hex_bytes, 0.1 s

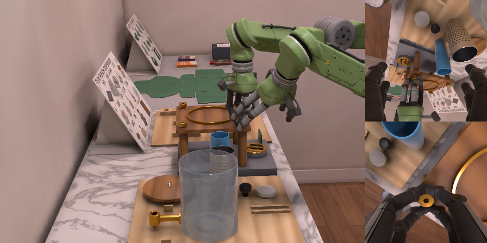R 155 524 1404, 0 100 0, -64 0 77, 0, tips 19 -6 146, 18 3 146, -18 7 148, -18 0 144. L 187 455 1230, -24 82 52, -91 0 -42, 126, tips 18 74 146, 18 -74 147, -18 -74 147, -18 74 146. Base. Camera 697, -1 35 94, 100 4 0

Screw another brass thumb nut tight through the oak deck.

8008008007F77FFA9DFF3800800800800800800800800800800800800800800800800800800000800800800800800800800800800800800800800800800
